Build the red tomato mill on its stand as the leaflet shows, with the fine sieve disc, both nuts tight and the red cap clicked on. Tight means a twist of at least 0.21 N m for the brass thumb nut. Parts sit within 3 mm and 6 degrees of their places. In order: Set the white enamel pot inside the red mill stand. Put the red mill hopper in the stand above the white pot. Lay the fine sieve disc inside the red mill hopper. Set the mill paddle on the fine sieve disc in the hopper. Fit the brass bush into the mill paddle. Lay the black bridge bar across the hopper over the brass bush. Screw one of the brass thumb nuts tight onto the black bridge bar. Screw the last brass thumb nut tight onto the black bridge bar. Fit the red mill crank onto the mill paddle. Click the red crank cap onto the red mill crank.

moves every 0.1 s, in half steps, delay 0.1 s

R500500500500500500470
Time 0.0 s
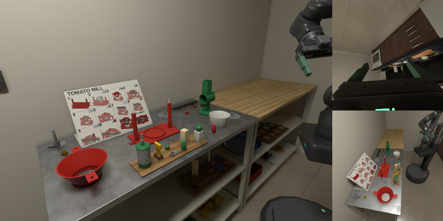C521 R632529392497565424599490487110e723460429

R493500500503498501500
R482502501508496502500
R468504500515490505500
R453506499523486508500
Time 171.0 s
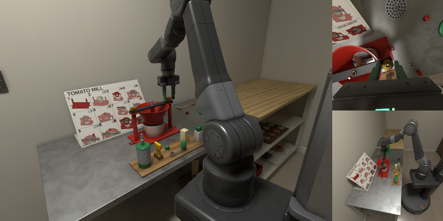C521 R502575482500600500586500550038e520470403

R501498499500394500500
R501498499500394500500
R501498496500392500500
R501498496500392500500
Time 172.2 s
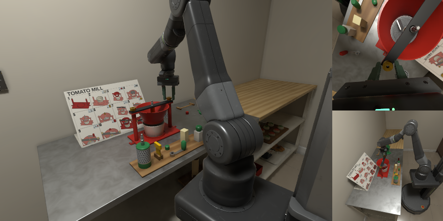C521 R502575482501600499401501515038e520470403

R501498499500474500500
hold
R500498497501500501500
R500498497
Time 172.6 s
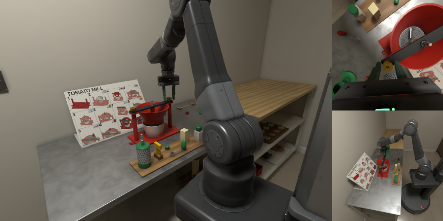C521 R502575482501600499401501483038e520470404

hold
R500498497500500500462
R500498497
hold
hold
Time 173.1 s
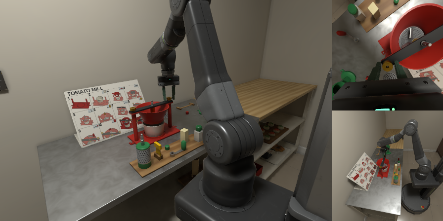C521 R502575482500600500401500483038e520470403

hold
hold
R500498497500504500500
R500498497500538500500
R500498497500580500500
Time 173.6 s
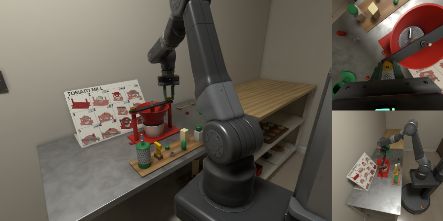C521 R502575482500600500401500484028e520470403

R501498499500602500500
R503498497500606500500
R503498497500608500500
R503498497500608500500
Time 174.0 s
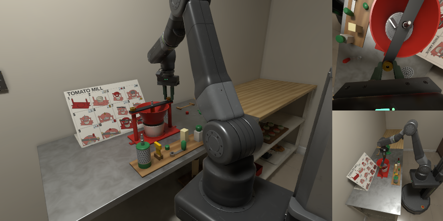C521 R501575482500600500414500551028e520470403

R503498497500608500500
R503498497500608500500
R504498496500608500500
R504498496500608500500
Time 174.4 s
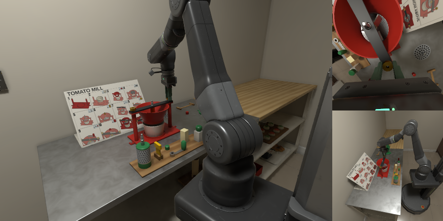C521 R501575482500600500479500598028e520470403

R503498494500608500500
R503498494500608500500
R504498493500608500500
R504498493500608500500
